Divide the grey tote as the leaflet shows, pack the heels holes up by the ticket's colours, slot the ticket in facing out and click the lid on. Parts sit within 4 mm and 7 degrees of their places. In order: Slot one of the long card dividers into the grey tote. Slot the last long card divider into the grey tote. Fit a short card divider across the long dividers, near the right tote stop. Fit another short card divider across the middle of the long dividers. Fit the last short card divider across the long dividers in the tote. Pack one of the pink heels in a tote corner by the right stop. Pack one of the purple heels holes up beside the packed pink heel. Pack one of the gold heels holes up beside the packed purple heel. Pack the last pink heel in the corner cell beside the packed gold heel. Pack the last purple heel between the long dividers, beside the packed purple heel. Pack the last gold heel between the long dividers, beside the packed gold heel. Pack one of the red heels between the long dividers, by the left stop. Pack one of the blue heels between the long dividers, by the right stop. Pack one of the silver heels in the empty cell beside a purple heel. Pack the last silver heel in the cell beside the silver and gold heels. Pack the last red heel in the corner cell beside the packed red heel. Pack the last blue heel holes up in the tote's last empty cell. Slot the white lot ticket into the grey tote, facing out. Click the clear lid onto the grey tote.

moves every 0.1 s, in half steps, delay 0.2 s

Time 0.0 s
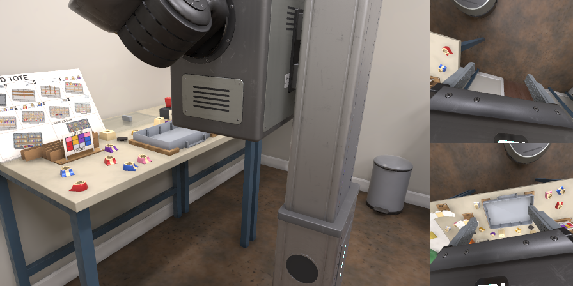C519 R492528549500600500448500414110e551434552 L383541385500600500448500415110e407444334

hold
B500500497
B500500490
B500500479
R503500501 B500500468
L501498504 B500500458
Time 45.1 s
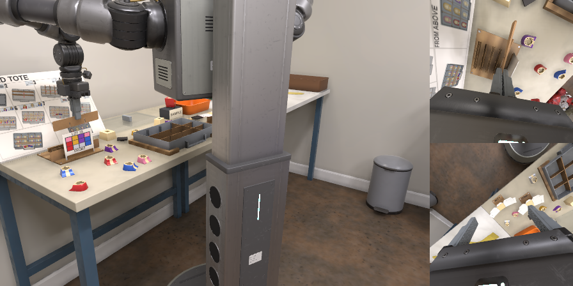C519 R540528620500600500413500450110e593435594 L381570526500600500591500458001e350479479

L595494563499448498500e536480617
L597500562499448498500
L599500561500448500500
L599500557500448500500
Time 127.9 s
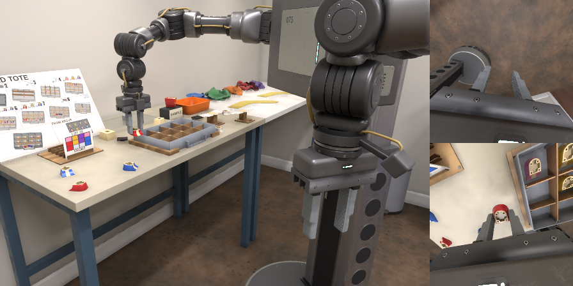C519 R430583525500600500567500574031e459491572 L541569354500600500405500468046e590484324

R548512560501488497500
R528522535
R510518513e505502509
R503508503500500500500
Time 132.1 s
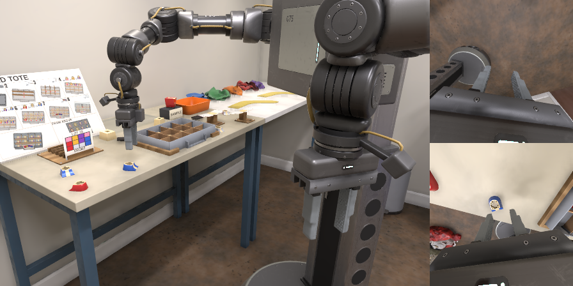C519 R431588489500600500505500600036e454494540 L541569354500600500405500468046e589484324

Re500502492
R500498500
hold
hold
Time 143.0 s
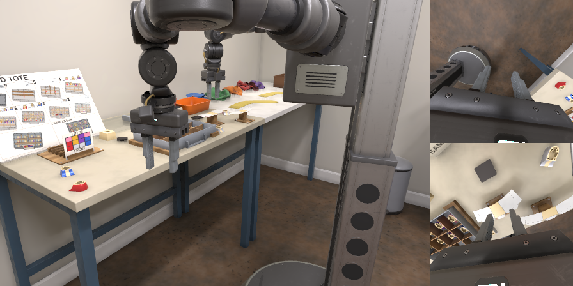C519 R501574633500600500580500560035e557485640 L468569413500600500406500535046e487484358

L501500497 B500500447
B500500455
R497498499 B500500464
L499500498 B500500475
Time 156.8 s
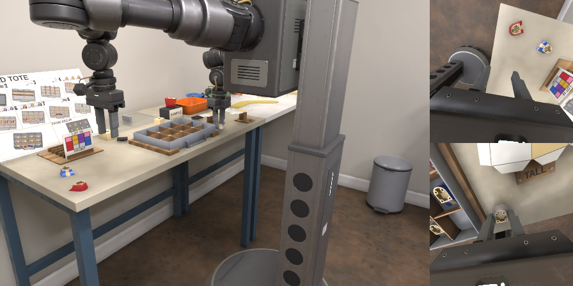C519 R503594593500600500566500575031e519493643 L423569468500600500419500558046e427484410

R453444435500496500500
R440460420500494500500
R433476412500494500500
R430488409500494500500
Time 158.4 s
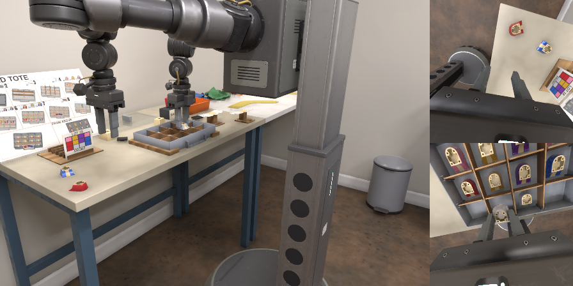C519 R467585548500600500558500581031e489488597 L423569468500600500419500558046e427485410

R500540500500498500500
R500560500
R500566500
R500558500
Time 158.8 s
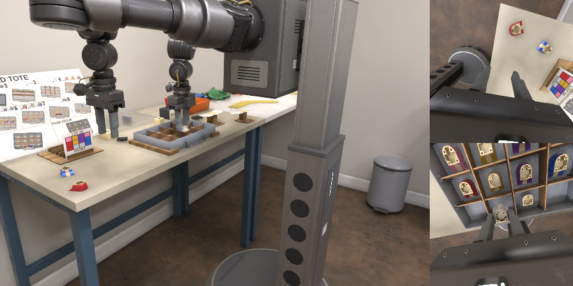C519 R467590548500600500558500582031e488493596 L423569468500600500419500558046e427485410

R500544500
R500524500
hold
hold
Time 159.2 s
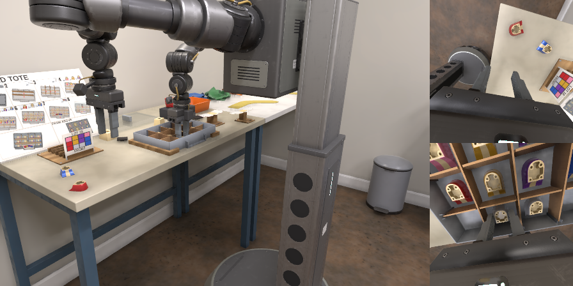C519 R467600548500600500558500582031e488499595 L423569468500600500419500558046e427485410

R501500502501500502510 L497504497500486500500
R501500502500500500505 L491508492500470500500
R500498500 L483512486500448500500
R500494500 L480516483500432500500
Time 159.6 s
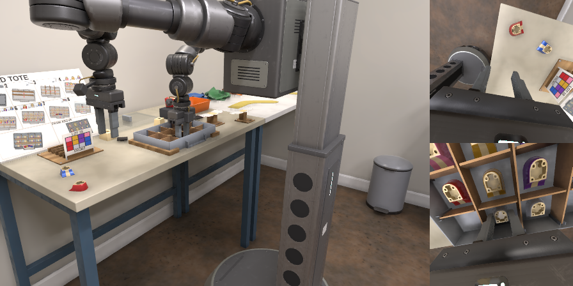C519 R467601548500600500558500582031e488500595 L423569467500600500417500556046e427485410

R500478500 L477520480500422500500
R501458502 L476520478500418500500e508504491
R503436501 L474520479500420500500e507504489
R506424506500502500500 L477520480501420502500
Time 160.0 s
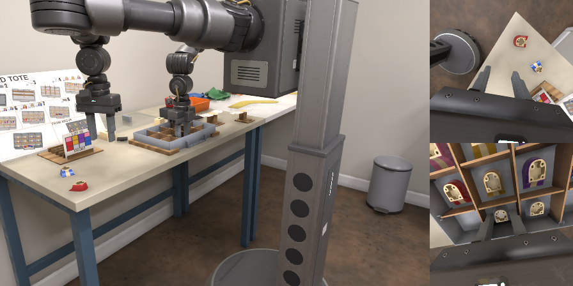C519 R467598548500600500558500582036e488497596 L418573464500600500400500509046e429487407

R521430527500508500500 L477520480500418500500
R539446551500516500500 L475518481500420500500
R555462569500522500500e532466576 L475520481500420500500
R562472579500524500500e539472584 L478522482498420501500e504506492
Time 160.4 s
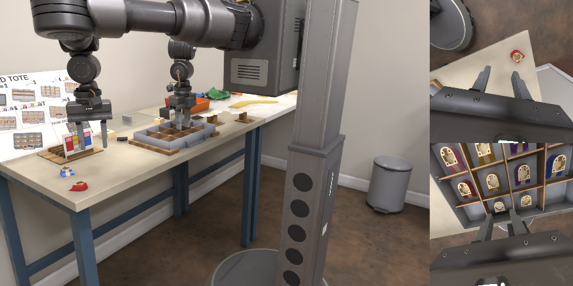C519 R469585550500600500559500580036e489489600 L414576460500600500408500460046e430489406

R567480586500526500500e546480586 L477524480498418501500
R569484587499528498500e553484588 L475524481501420502500
R572488591499528498500 L477532480501424502500
R573488593499528498500 L482536483500432500500
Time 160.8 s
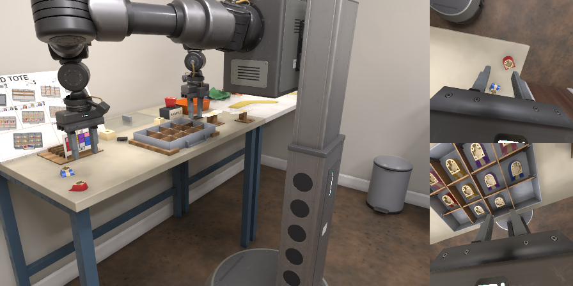C519 R483579567499600500573501568036e500482620 L408581456500600500450500413046e430491404

R573488593500528500500 L486536488500452500500
R573490593500528500500 L492532494500474500500
R572490591502528499500 L497518499500490500500
R572490591501528497500e598486579 L500506500
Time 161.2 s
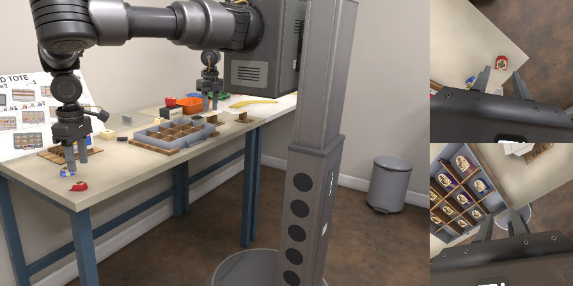C519 R496576582499600500584501554036e512481635 L404588453500600500487500401046e430493405

R572488591499528498500e611486574 L500500500
R572488591500528500500e619488568
R573490593502528499500
R573490593502528499500
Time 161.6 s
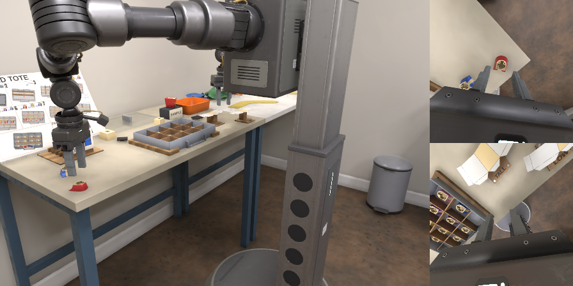C519 R512574603499600500594501534036e539478654 L404590452501600500491500400046e430494405

R571488593500530500500
R572488591499528498500
R573488593499528498500
R572488591502528499500e643508508
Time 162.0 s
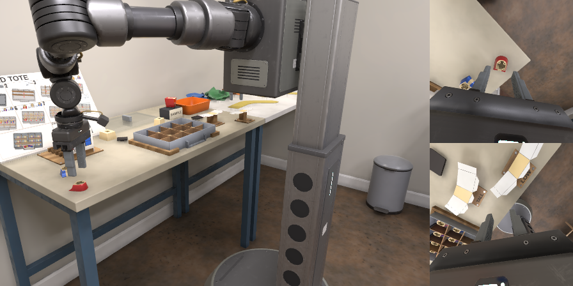C519 R525572619499600500599501517036e560479661 L404590452501600500491500400046e430494405

R568490586502526499500e629510498
R562490577502524499500
R546492559500518500500
R532494542500514500500
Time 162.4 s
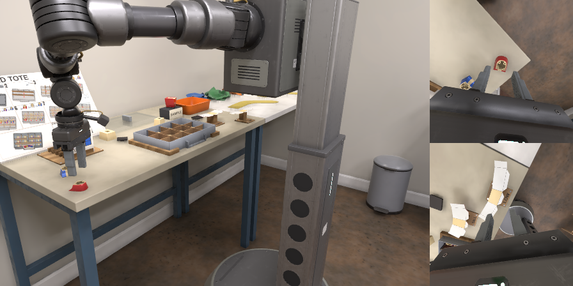C519 R540570637500600500600500498036e590481663 L404590453500600500491500400046e430493405

R515498521
hold
hold
hold
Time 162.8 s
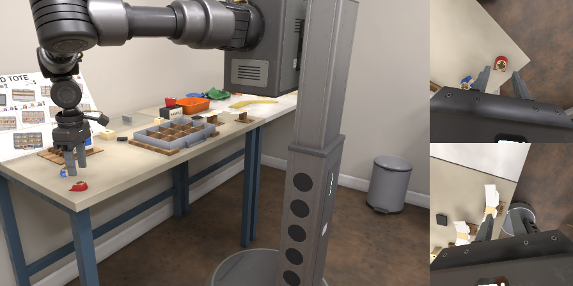C519 R548569646499600500599501488036e603484661 L404590453500600500491500400046e430494405

hold
L500512500
L498526501
L498542501
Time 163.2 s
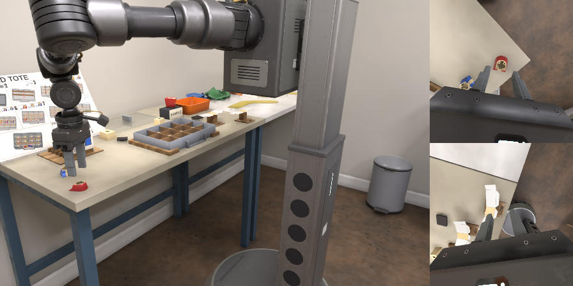C519 R547569646500600500599500488036e603484661 L404590452500600500491500400046e430494405

L498548501
L500544500
L500530500501500502500
L500516500
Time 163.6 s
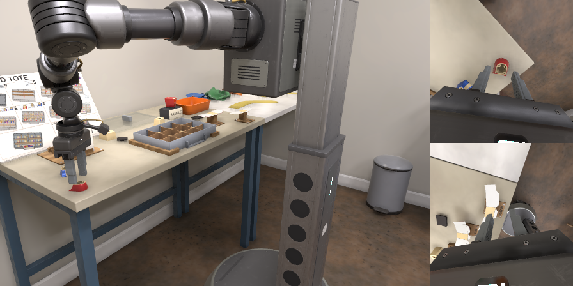C519 R547569646500600500599500488036e603484661 L404599453501600500491500400046e428497408

hold
L501500502
hold
hold
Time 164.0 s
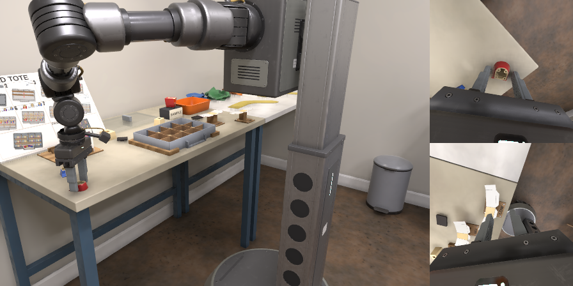C519 R547569646500600500599500488036e603484661 L404602453500600500491500400046e427497409

hold
L500500500500500500481
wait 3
L500496500
L500480500500500500494
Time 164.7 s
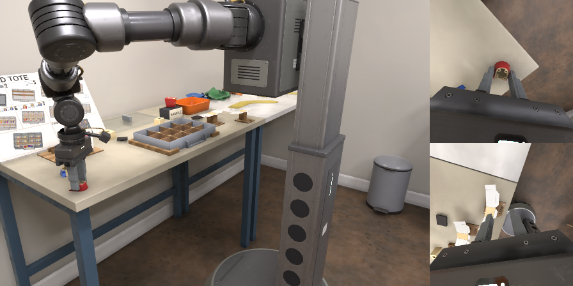C519 R547569646500600500599500488036e603484661 L404602453500600500491500400032e427497409

L503460501500504500500
L510446513500518500500
L520442529498538501500
L527452546498558501500
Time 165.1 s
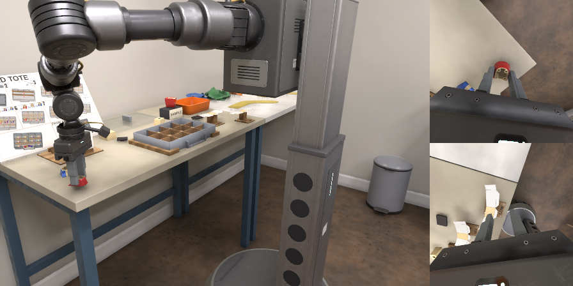C519 R547569646500600500599500488036e603484661 L404597453500600500489500401032e428496407

R501500502 L534468554499570498500
L537480560499576498500
L538486562500578500500
L540490563500580500500
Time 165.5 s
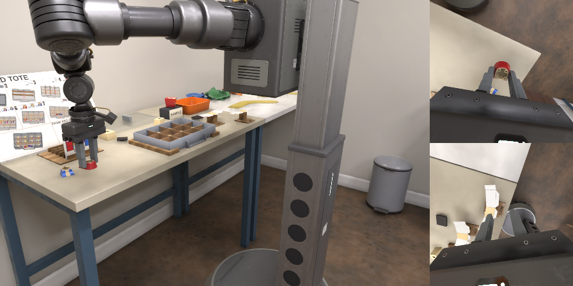C519 R547569646500600500599500488036e603484661 L410588462500600500450500413032e427493409

L543492564500582500500
L543490564500584500500e468486560
L540492563499584498500
L541492565499584498500
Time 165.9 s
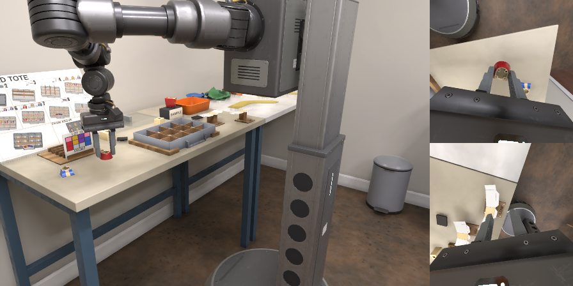C519 R547569646500600500599500488036e603484661 L419586476499600500408499460032e420492422

L541492565500582500500
L544490566502584499500
L541490565502584499500e478492578
L541492565500584500500e479486588
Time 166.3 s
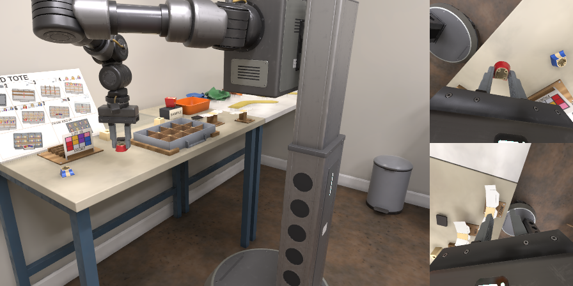C519 R547569646500600500599500488036e603484661 L428584489499600500402499518032e414490436

L541492565500582500500
L541492565500584500500
L543492564500584500500
L543492564500584500500
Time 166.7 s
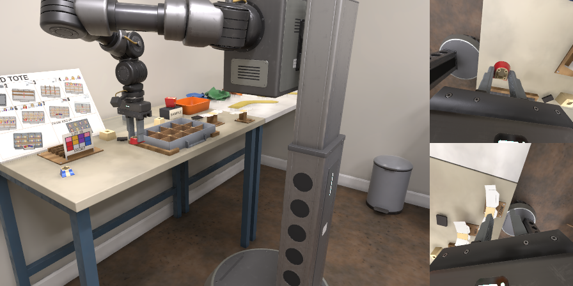C519 R547569646500600500599500488036e603484661 L435583501500600500423500564032e411488450

L541492565499582498500
L541492565499584498500e505490591
L541492565502584499500
L541494565502584499500
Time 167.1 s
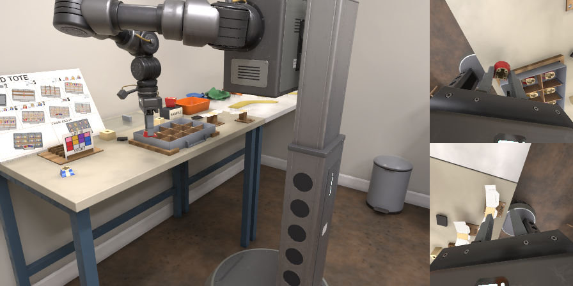C519 R547569646500600500599500488036e603484661 L444581513500600500471500596031e410488468

L543498564500582500500
L540506561500578500500
L533512553502570499500
L525520538502550499500e515514550
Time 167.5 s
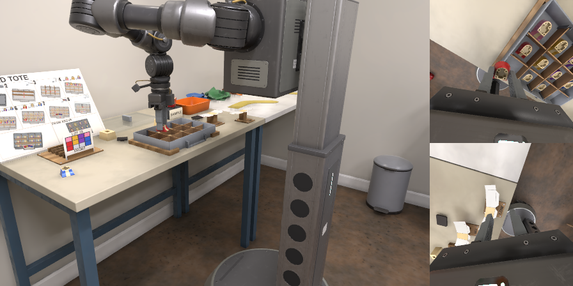C519 R547569646500600500599500488036e603484661 L453580526500600500529500596031e413487486

L515524522500530500500
L507518508500514500500
hold
hold
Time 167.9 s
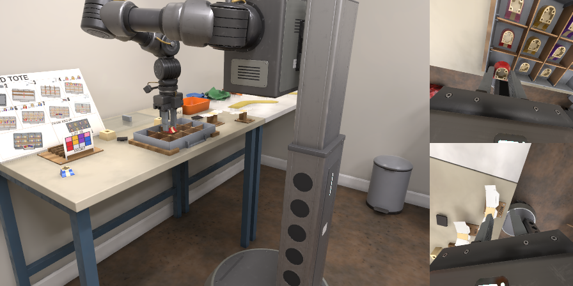C519 R547569646500600500599500488036e603484661 L457584533500600500557500582031e416489497

hold
L499518498
L497540499501498502500
L499558498
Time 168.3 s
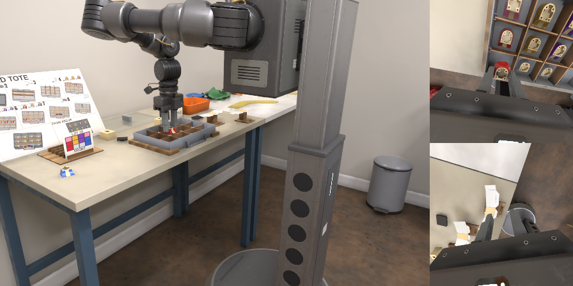C519 R547569646500600500599500488036e603484661 L457585533500600500558500581031e416490497

L500564500
L500558500
L500544500
L500524500
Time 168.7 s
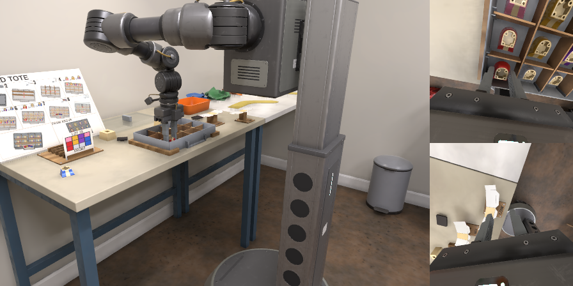C519 R547569646500600500599500488036e603484661 L457597533500600500557500582031e416499498

hold
hold
L499500498500500500510
L499500498500500500504
hold
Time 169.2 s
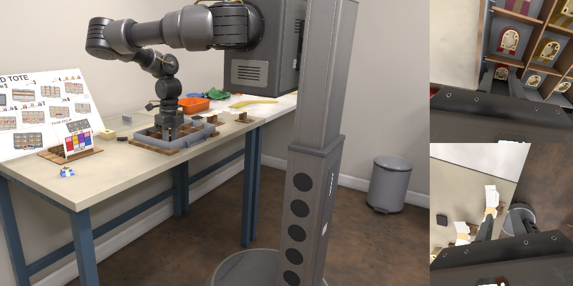C519 R547569646500600500599500488036e603484661 L457601533500600500558500582031e417504498

hold
hold
L500498500
L500494500
L500476500
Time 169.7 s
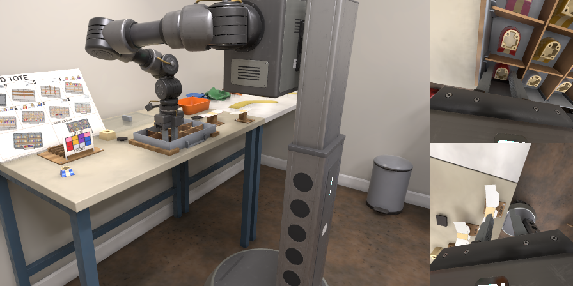C519 R547569646500600500599500488036e603484661 L457601533500600500557500582035e417504497

L500456500
L499436498e495442497
L494426494e495430489
L470434478500504500500
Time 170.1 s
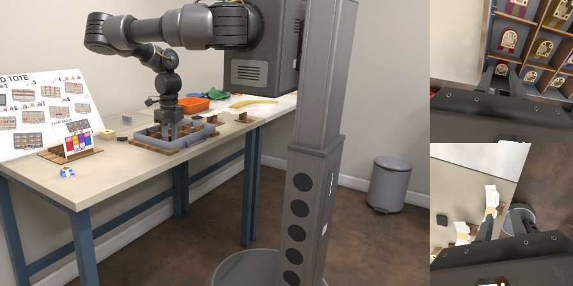C519 R547569646500600500599500488036e603484661 L457593533500600500558500582035e416497497

L445454456499508498500
L427474439499510498500
L418486431500510500500
L412496427500510500500
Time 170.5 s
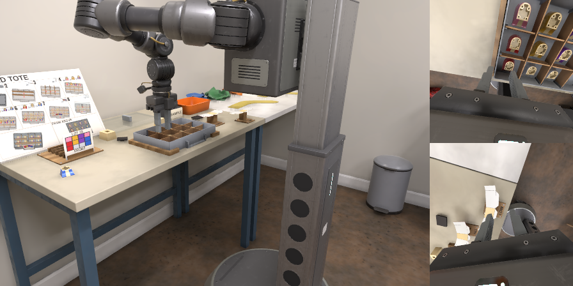C519 R548569646500600500599500488036e603484661 L450583528500600500560500580035e414489489

L413500429500510500500
L408500426498510501500e500492393
L408502426498510501500
L408504426500510500500
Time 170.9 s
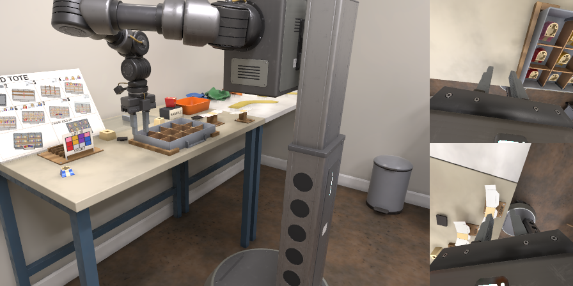C519 R547569646500600500599500488036e603484661 L430582512500600500566500575035e410487461

L408504426500510500500
L407504424501512502500
L407504424501512502500
L408508426501512502500e516502449
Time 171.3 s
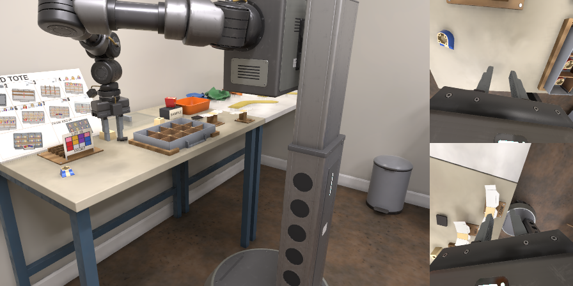C519 R547569646500600500599500488036e603483661 L413583499501600500571499571035e412487446

L410510427498510501500e512498463
L413516431498510501500e508504472
L425522440500510500500e505508482
L447528458
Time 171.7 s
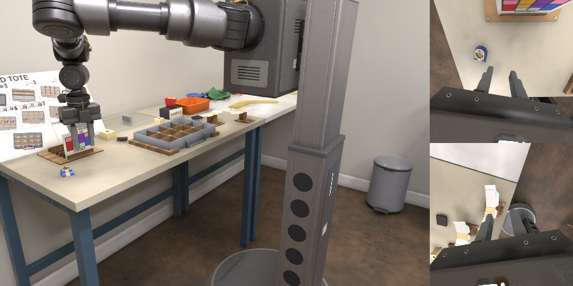C519 R547569646500600500599500488036e603484661 L392585483501600500577499564035e415488434

L469528476499504503500
L487518492
hold
hold
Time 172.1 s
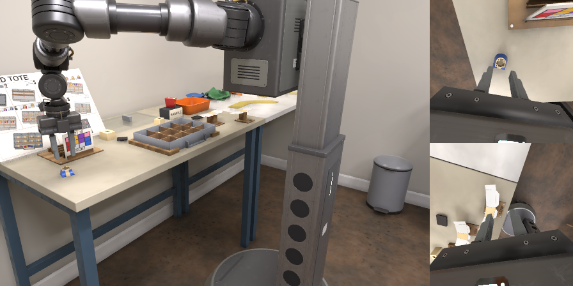C519 R547569646500600500599500488036e603484661 L384590476500600500579500561035e415490433

hold
hold
L498514501500500500511
L498528501
L498542501
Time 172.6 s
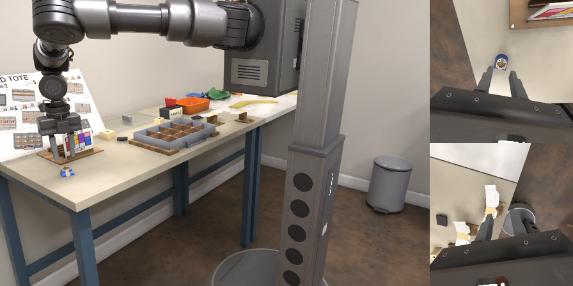C519 R547569646500600500599500488036e603483661 L384590477500600500579500562035e415491434

L498548501
L500544500
L500532500
L500516500
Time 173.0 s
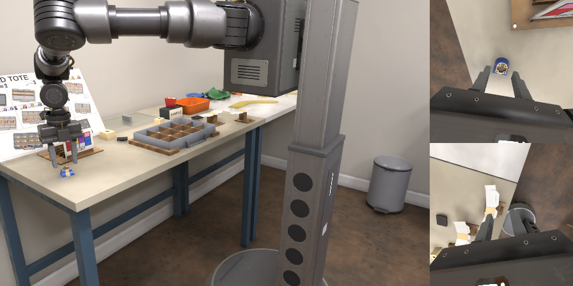C519 R547569646500600500599500488036e603484661 L384597477500600500579500561046e414494436

hold
hold
hold
L500498500502502499480
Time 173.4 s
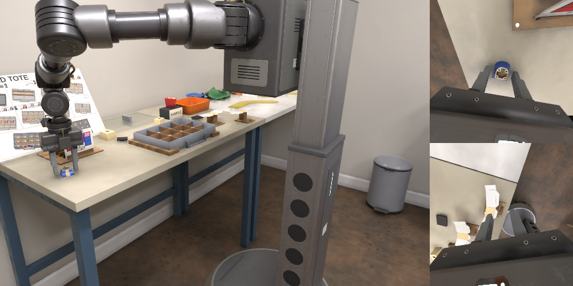C519 R547569646500600500599500488036e603483661 L384602477500600500579500561046e414497437

hold
L500500500500500500500
hold
hold
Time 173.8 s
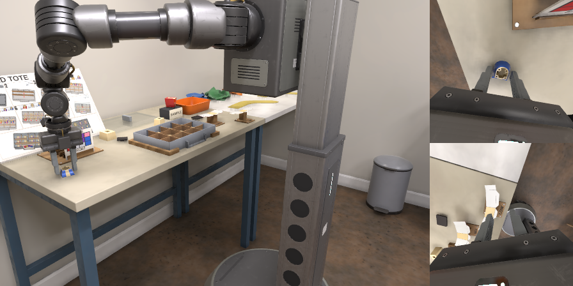C519 R547569646500600500599500488036e603484661 L384602477500600500579500561033e414497436

hold
L500490500500500500494
L500470500
L509452510
L527444525500498500500
